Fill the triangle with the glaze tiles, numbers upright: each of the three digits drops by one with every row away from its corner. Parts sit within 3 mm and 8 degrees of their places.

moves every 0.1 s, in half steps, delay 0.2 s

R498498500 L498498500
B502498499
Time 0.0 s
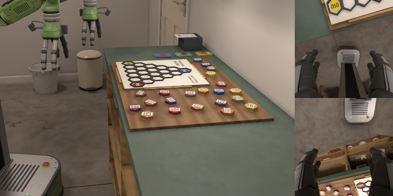C523 R416596569500600500511500599126t518426647i518574647m482574647r482426647e345559587 L439596652500600500489500401126t518574647i518426647m482426647r482574647e368550679

B507492496
B513483492
B520474488
B527466485
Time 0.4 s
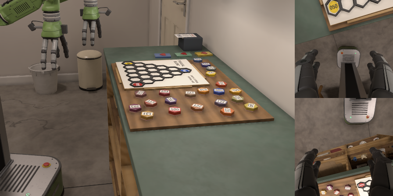C523 R416595568500600500512500599126t518426647i518574647m482574647r482426647e346559585 L440595650500600500488500401126t518574647i518426647m482426647r482574647e370550677

B532459482
B536453480
B538449478
B540447476
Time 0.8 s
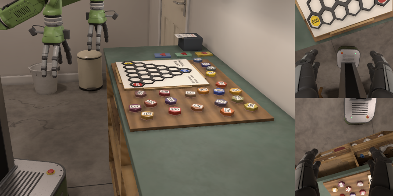C523 R423596546500600500516500599126t518426647i518574647m482574647r482426647e353559570 L450596627500600500484500401126t518574647i518426647m482426647r482574647e380550661

B541446475
B541446475
B540448477
B538451478
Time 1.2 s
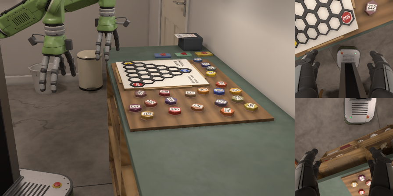C523 R431596514500600500523500597126t518426647i518574647m482574647r482426647e362559544 L464596593500600500477500403126t518574647i518426647m482426647r482574647e396550633

B535455480
R497498505 B530461482
B524469486
L496498509 B518477489
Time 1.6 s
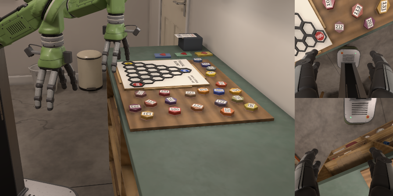C523 R436596485500600500529500596126t518426647i518574647m482574647r482426647e369559518 L474596562500600500471500404126t518574647i518426647m482426647r482574647e408550605

B512485493
B506493497
hold
hold
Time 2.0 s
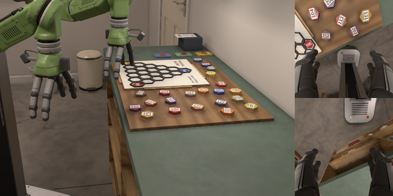C523 R437596472500600500532500595126t518426647i518574647m482574647r482426647e371559506 L477596548500600500468500405126t518574647i518426647m482426647r482574647e414550591

hold
hold
hold
L500500498t500498500i500502500m500502500r500498500
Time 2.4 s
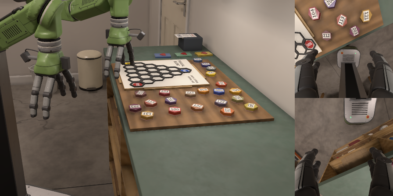C523 R437596474500600500532500595126t518426647i518574647m482574647r482426647e372559505 L477596549500600500468500405126t518574647i518426647m482426647r482574647e415550590

L500498502t500492500i500508500m500508500r500492500
L504498509t500488500i500512500m500512500r500488500
L506498513t500489500i500511500m500511500r500489500
L509500515t500491500i500511500m500511500r500489500
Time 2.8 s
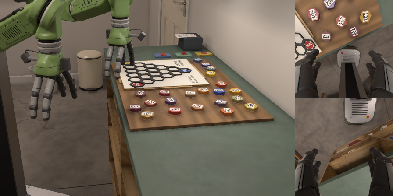C523 R437596473500600500532500595126t518426647i518574647m482574647r482426647e372559505 L478596548500600500468500405126t518571647i518429647m482429647r482571647e415550590

L509500515t500494500i500511500m500511500r500489500
L511500514t500496500i500511500m500511500r500489500
L511498514t500495500i500511500m500511500r500489500
L511498514500498500500t500493500i500511500m500511500r500489500
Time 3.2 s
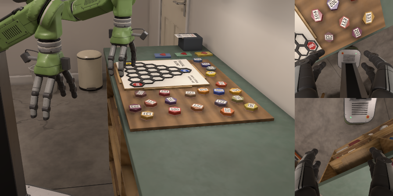C523 R437596473500600500532500595126t518426647i518574647m482574647r482426647e372559505 L480596552500600500468500405096t518557647i518445647m482445647r482555647e415550590

L511498514t500492500i500511500m500511500r500489500
L511498514t500492500i500512500m500512500r500488500
L511498514t500492500i500510500m500510500r500490500
L511500514t500491500i500505500m500505500r500495500
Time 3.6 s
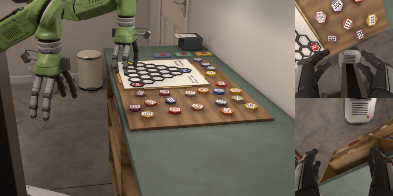C523 R437596473500600500532500595126t518426647i518574647m482574647r482426647e372559505 L483596554500600500469500405076t518550647i518458647m482458647r482542647e417550591

L511500516t500491500i500503500m500503500r500497500
L511498514t500495500
L511498514t500493499i500515497m500515497r500485497
L511498514t500498500i500501500m500501500r500499500
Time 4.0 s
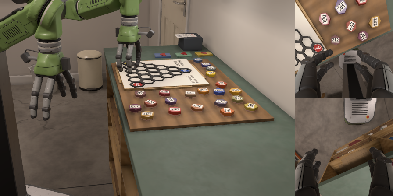C523 R437596473500600500532500595126t518426647i518574647m482574647r482426647e372559505 L485596557500600500469500405059t518539647i518465647m482465647r482535647e418550591

L511502514t500494499i500507499m500507499r500493499
L511510514500498500500t500499500i500494501m500494501r500506501
L509524515t500499500
L508544513
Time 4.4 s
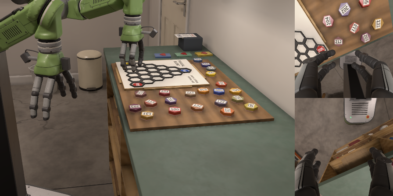C523 R437596473500600500532500595126t518426647i518574647m482574647r482426647e372559505 L488596560500600500469500405047t518534646i518471646m482471646r482529646e419549591

L508562511i500497500m500497500r500503500
L505574507500500498500
L501574506
L498550502
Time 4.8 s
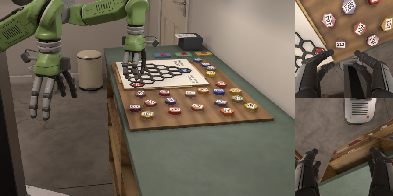C523 R437596473500600500532500595126t518426647i518574647m482574647r482426647e372559505 L490607563499600500470500405052t518534647i518467647m482467647r482533647e420553592

L498520502
L498502500
hold
hold
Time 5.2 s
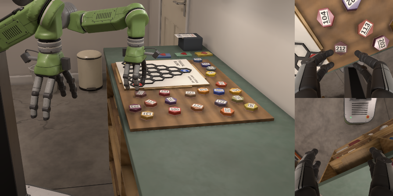C523 R437596473500600500532500595126t518426647i518574647m482574647r482426647e372559505 L491616563500600500470500405052t518534647i518466646m482466646r482534646e419558592

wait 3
L498498502
L496498503
hold
hold
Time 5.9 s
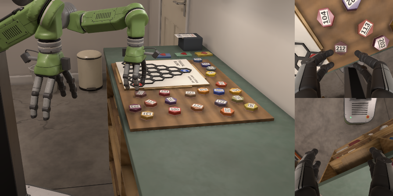C523 R437596473500600500532500595126t518426647i518574647m482574647r482426647e372559505 L490616563500600500470500405052t518534647i518466646m482466646r482534646e419558592

hold
L502514510
L503528518
L501528514
L499520506t500497500i500503500m500503500r500497500
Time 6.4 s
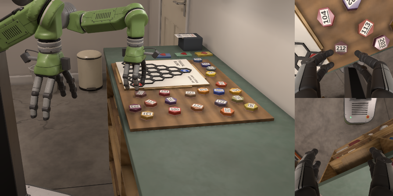C523 R437596473500600500532500595126t518426647i518574647m482574647r482426647e372559505 L490617564500600500470500405052t518534647i518466646m482466646r482534646e419559593

L498518502i500504500m500504500r500496500
L498518500t500496499i500506499m500506499r500494499
L498514500t500496500i500504500m500504500r500496500
L498510500t500495500i500505500m500505500r500495500
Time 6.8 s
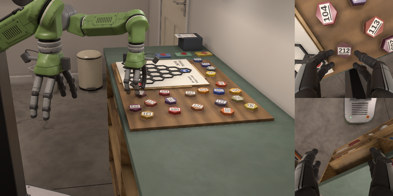C523 R437596473500600500532500595126t518426647i518574647m482574647r482426647e372559505 L491622566500600500470500405049t518532647i518468647m482468647r482532647e419561593

hold
Lt500499500i500501500m500501500r500499500
L498488502t500498499i500505499m500504499r500496499
L498476502500498500500m500503499r500497499
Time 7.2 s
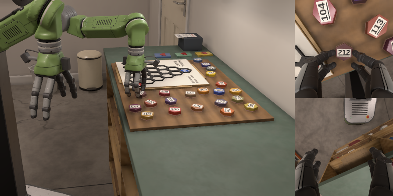C523 R437596473500600500532500595126t518426647i518574647m482574647r482426647e372559505 L491625565500600500470500405040t518528646i518472646m482473646r482527646e419562593

L502464510500496500500t500496499i500506499m500504499r500496499
L504458524500494500500
L514460556500486500500
L522470587500478500500
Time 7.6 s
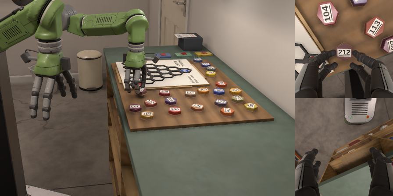C523 R437596473500600500532500595126t518426647i518574647m482574647r482426647e372559505 L491620566500600500471500404039t518528646i518473646m482476645r482524645e419560593

L531482614500472500500
L535494626502470500500
L536500630502468500500
L536500628502468500500
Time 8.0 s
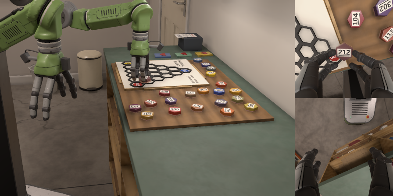C523 R437596473500600500532500595126t518426647i518574647m482574647r482426647e372559505 L496614583500600499485499401039t518528646i518473646m482477645r482523645e420558597

L534500618502470500500
L529502602502474500500
L519502570502482500500
L509502537502490500500
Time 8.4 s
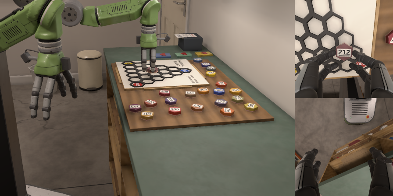C523 R437596473500600500532500595126t518426647i518574647m482574647r482426647e372559505 L503614607500600499506499400039t518528646i518473646m482477645r482523645e427557604

L502504512
L498506502
L498506498
L498504498
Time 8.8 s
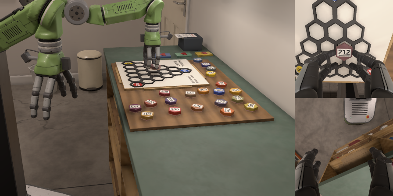C523 R437596473500600500532500595126t518426647i518574647m482574647r482426647e372559505 L507615620500600500517500402039t518528646i518473646m482477645r482523645e431556607

hold
hold
hold
L498508498
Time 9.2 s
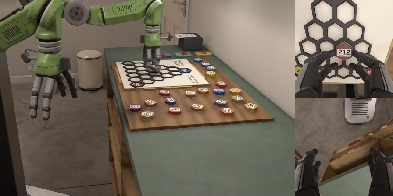C523 R437596473500600500532500595126t518426647i518574647m482574647r482426647e372559505 L507617620500600500517500401039t518528646i518473646m482477645r482523645e431557607

L498518498
L498520498
L498516498t500497500i500504499
L498512498t500499500i500501500
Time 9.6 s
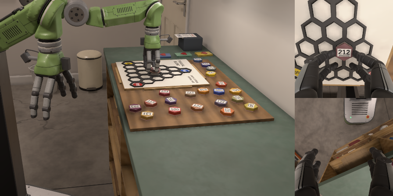C523 R437596473500600500532500595126t518426647i518574647m482574647r482426647e372559505 L507619619500600500517500401039t518528646i518473646m482477645r482523645e431558607

L498506500t500501500i500499500m500499500r500501500
L498502500t500501500i500498500m500498500r500502500
Lt500502500i500498500m500497500r500503500
Lt500503500i500497500m500497500r500503500
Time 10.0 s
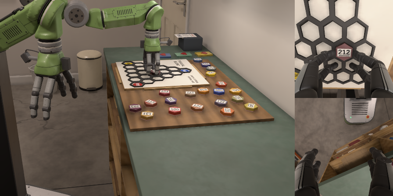C523 R437596473500600500532500595126t518426647i518574647m482574647r482426647e372559505 L507622619500600500517500401041t518529647i518472647m482477645r482523645e430559607

Lm500496500r500504500
L498496500m500495501r500505501
L498488500t500503500i500496500m500493501r500507501
L498476498i500497500m500494501r500506501
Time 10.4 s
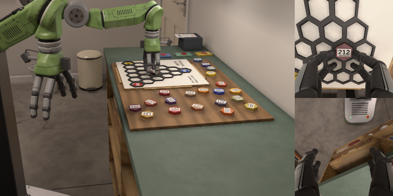C523 R437596473500600500532500595126t518426647i518574647m482574647r482426647e372559505 L507622619500600500517500401046t518531647i518469647m482473645r482527645e430559607

L494468491500502500500
L492468477500506500500
L485480450500510500500r500502500
L479492420500514500500m500499500r500501500
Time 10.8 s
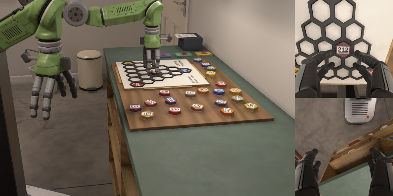C523 R437596473500600500532500595126t518426647i518574647m482574647r482426647e372559505 L506617618500600500516500401051t518534646i518467647m482467646r482533646e430558606

L475498399500516500500
L474498389500518500500
L471498383498520500500
L469500384498520500500
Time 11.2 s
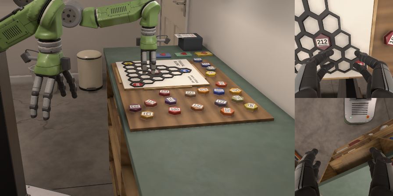C523 R437596473500600500532500595126t518426647i518574647m482574647r482426647e372559505 L502615601500600501506501400052t518534646i518466647m482467646r482534646e426558602

L471500385498520500500
L473498385498520500500
L473498385498520500500
L471500385498520500500
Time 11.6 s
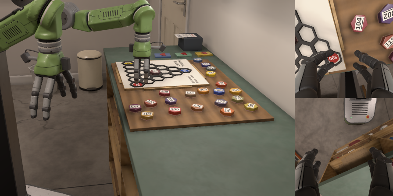C523 R437596473500600500532500595126t518426647i518574647m482574647r482426647e372559505 L496615576500600501491501400052t518534646i518466647m482466646r482534646e422559596

L471502385498520500500
L473504387498520500500
L475510397498518500500
L478514411498516500500
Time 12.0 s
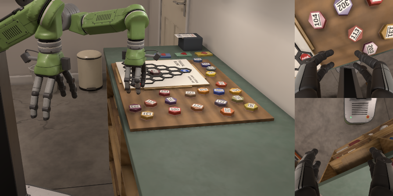C523 R437596473500600500532500595126t518426647i518574647m482574647r482426647e372559505 L490616551500600501476501403052t518534646i518466647m482466646r482534646e422559589

L485516440498512500500
L492514469
L496512491
L498508500
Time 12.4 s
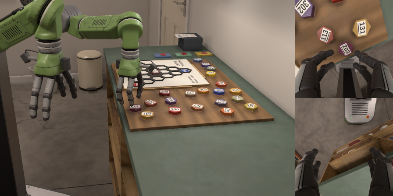C523 R437596473500600500532500595126t518426647i518574647m482574647r482426647e372559505 L486619535500600501466501406052t518534646i518466647m482466646r482534646e425559581

hold
hold
hold
L501512504t500497500i500503500m500503500r500498500
